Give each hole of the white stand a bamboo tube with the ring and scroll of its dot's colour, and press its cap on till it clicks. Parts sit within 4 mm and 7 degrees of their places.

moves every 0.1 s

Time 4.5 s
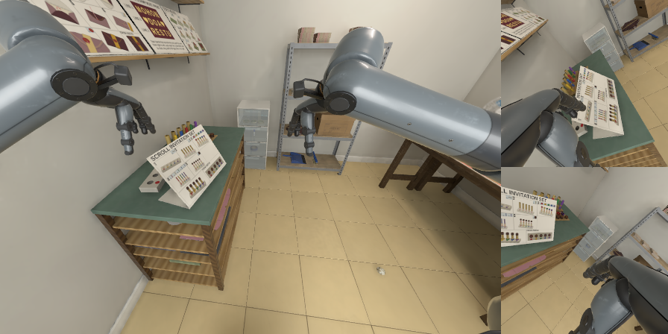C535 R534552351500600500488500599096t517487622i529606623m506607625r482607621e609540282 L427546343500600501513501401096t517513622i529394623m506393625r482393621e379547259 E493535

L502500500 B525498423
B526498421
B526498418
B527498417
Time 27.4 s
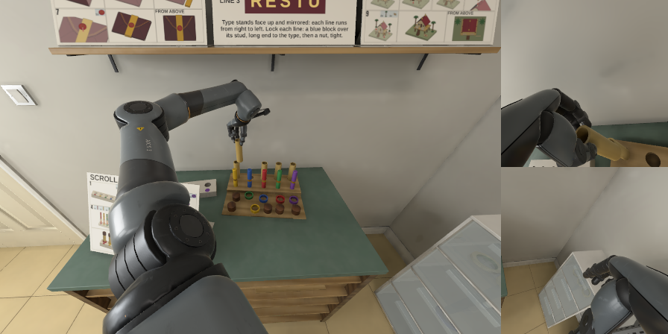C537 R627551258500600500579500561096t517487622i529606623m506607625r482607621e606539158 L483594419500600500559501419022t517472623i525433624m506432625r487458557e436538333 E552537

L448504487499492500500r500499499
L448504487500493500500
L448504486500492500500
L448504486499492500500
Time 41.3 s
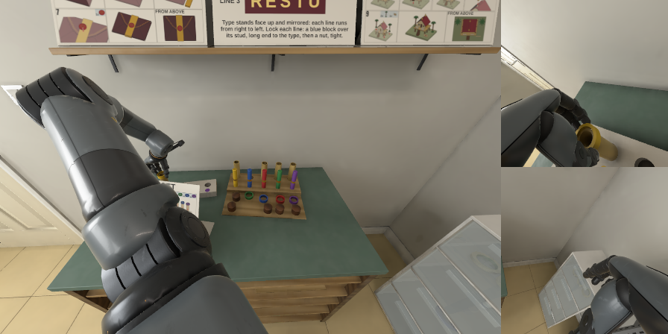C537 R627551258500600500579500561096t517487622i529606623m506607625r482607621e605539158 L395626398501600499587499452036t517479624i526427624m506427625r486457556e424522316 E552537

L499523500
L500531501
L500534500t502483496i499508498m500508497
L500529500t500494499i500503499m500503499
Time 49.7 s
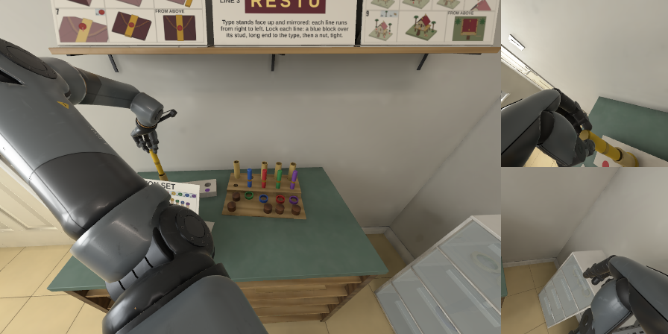C537 R627551258500600500579500561096t517487622i529606623m506607625r482607621e606539158 L395593397499600500588501452012t517466622i525437624m506437624r487458557e421512302 E552537

L501509500
L500509500
L499509500
L499506500
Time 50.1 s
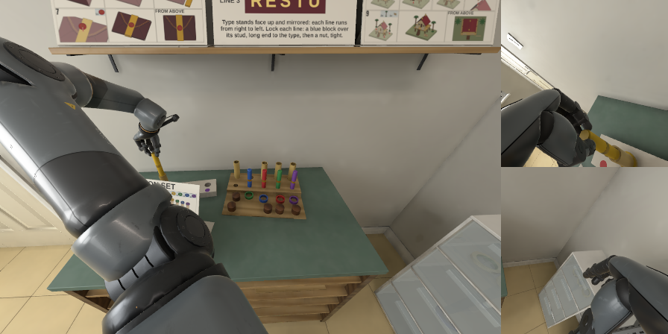C537 R627551258500600500579500561096t517487622i529606623m506607625r482607621e606539158 L396597397498600501588502452012t518466622i525437624m506437624r486457557e422513303 E552537

hold
hold
hold
L500510499
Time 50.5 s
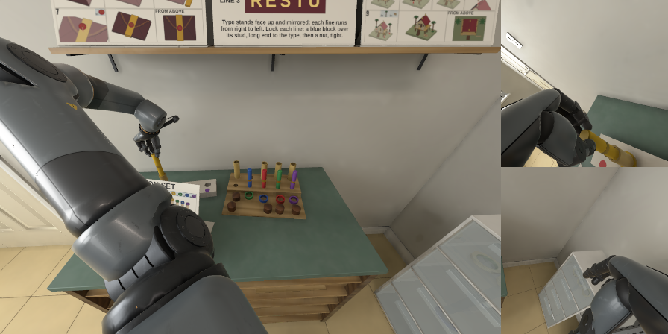C537 R627551258500600500579500561096t517487622i529606623m506607625r482607621e606539158 L395598398498600501588502452012t518466622i525437624m506437624r486457557e422513304 E552537

L500522500
L500530501
L500533501
L500535500
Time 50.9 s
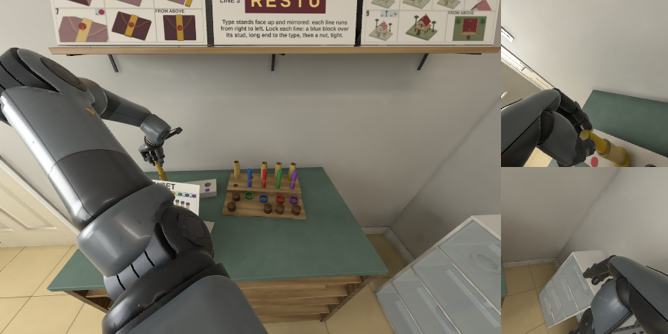C537 R627551258500600500579500561096t517487622i529606623m506607625r482607621e606539158 L396612397498600500588502452012t518466622i525437624m506437624r486457557e422516308 E552537

L500533499t502479492i499511496m500511495
L500526499t501493498i500504499m500504499
L500518500t500501500i500499500m500499500
L499510499t500501500i500499500
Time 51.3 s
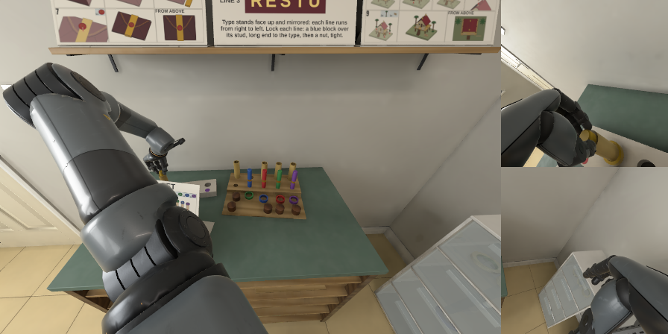C537 R627551258500600500579500561096t517487622i529606623m506607625r482607621e606539158 L396623397498600500588502452016t518468623i525436624m506436624r486457557e423521314 E552537

Lt500501500i500498500m500498500
Lt500502500i500498500m500498500
Lt500503500i500496500m500496500
Lt500503500
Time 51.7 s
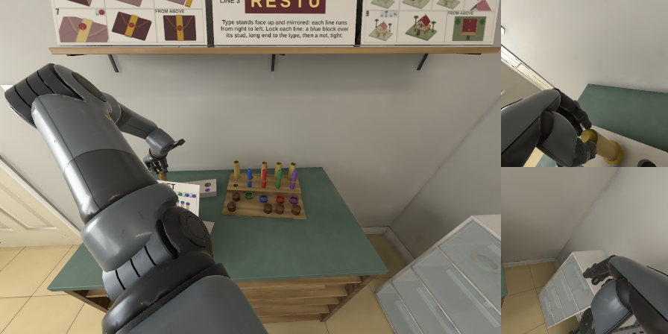C537 R627551258500600500579500561096t517487622i529606623m506607625r482607621e606539158 L395623397498600501588502452021t517471623i525433624m506433624r486457557e423521314 E552537

Lt500504500i500498500m500498500r500501503
L501494501r500501505
L501483501t500503500r500501505
L512479503t500507501i500495501m500494501r500501505
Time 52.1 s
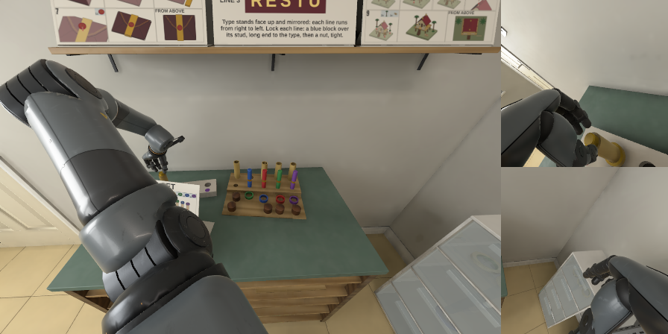C537 R627551258500600500579500561096t517487622i529606623m506607625r482607621e606539158 L396618398498600501588502452026t517474623i525431624m506432624r487458562e423520313 E552537

L530485507r500501505e499498498
L543493512m500495500r500501504e501504505
L548497515i500498500e503508510
L549499515
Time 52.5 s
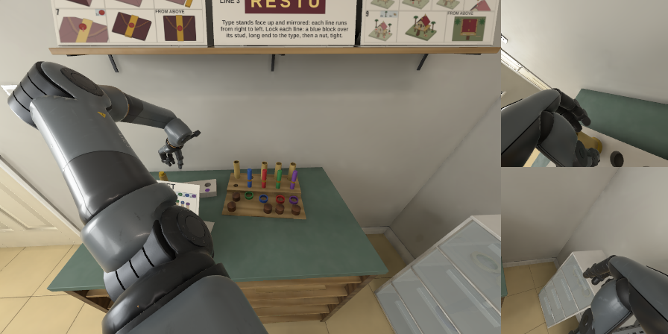C537 R627551258500600500579500561096t517487622i529606623m506607625r482607621e605539158 L415615403498600501588502452037t517480624i526426625m506426624r487459566e424520314 E552537

L550499515
L549499514500500499500
L549498514
L550498514
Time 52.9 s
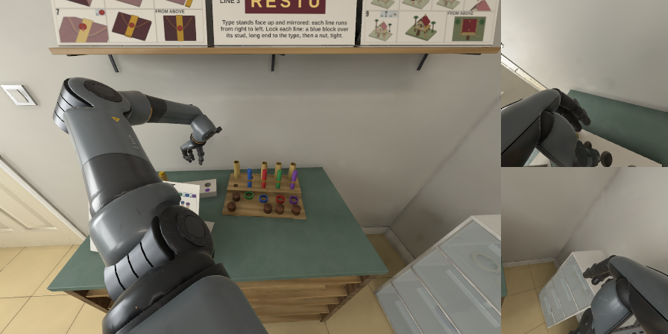C537 R627551258500600500579500561096t517487622i529606623m506607625r482607621e606539159 L437614409499600501588501452038t517480624i526426625m506426624r487459566e427527321 E552537

L550499515
L550499515
L549499514
L549499514500500499500
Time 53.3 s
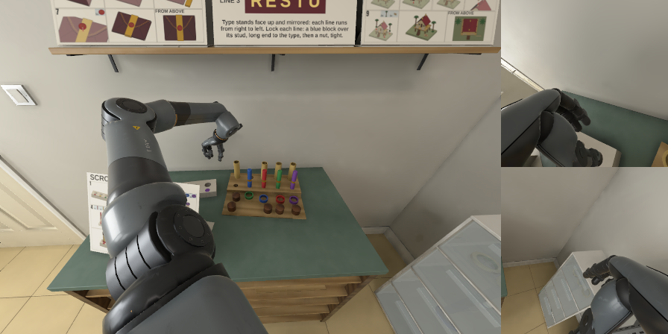C537 R627551258500600500579500561096t517487622i529606623m506607625r482607621e606539158 L459613416499600500588501452038t517480624i526426625m506426624r487459566e433537330 E552537

L550499514
L548500514
L545502513
L533507509
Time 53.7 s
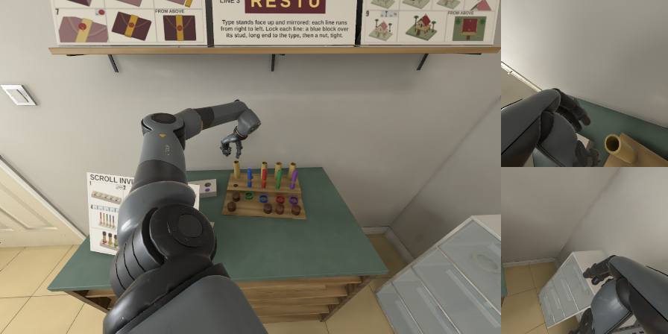C537 R627551258500600500579500561096t517487622i529606623m506607625r482607621e605539158 L479614421500600500588500452038t517480624i526426625m506426624r487459566e445547339 E552537

L517513504
L504512501
L499506500
hold
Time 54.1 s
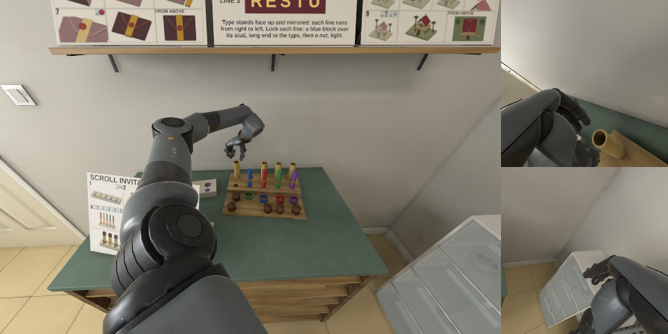C537 R627551258500600500579500561096t517487622i529606623m506607625r482607621e606539158 L482618422500600500588500452038t517480624i526426625m506426624r487459566e449551341 E552537

hold
hold
hold
L500506504e506500502
